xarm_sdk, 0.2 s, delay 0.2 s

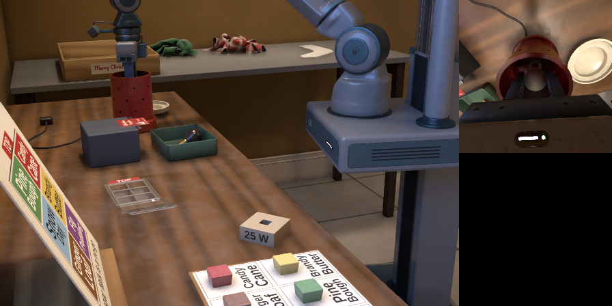R 641 -82 110, 0 1 -100, -8 -100 -1, 38. Camera 530 1412 421, -9 -94 -32, -99 10 -2
arm.set_servo_cartesian([640.9, -81.5, 110.1, -179.4, 0.3, -4.8])
arm.set_gripper_position(291)

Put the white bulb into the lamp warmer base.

arm.set_servo_cartesian([639.9, -81.3, 107.2, -179.4, 0.3, -4.8])
arm.set_gripper_position(265)
